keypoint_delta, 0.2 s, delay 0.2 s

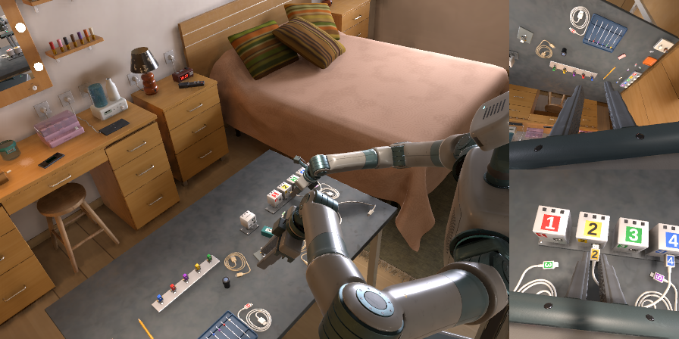R 48 1231 1376, -38 85 37, 70 1 72, 15. L -66 863 719, -54 82 20, -24 8 -97, 36. Camera 1292, -7 62 79, 99 11 0

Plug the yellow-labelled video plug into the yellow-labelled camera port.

R493499507511500511490499490 L500500500500500500500500500
